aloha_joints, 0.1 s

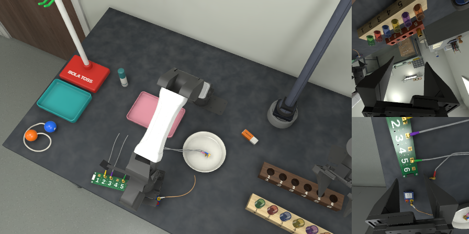R joints -1 31 86 61 94 -104, 478 -363 31, 3 -7 -100, -98 -21 -1, 62. L joints 43 -35 127 39 117 -11, 304 187 192, 80 -13 -59, 45 78 44, 75. Camera 625 -123 1048, -39 -20 -90, -44 90 -1
[0.756, -0.602, 2.217, 0.681, 2.044, -0.193, 1.00, -0.019, 0.546, 1.503, 1.066, 1.642, -1.807, 0.83]

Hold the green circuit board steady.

[0.756, -0.602, 2.217, 0.681, 2.044, -0.193, 1.00, -0.023, 0.558, 1.537, 1.019, 1.642, -1.809, 0.83]
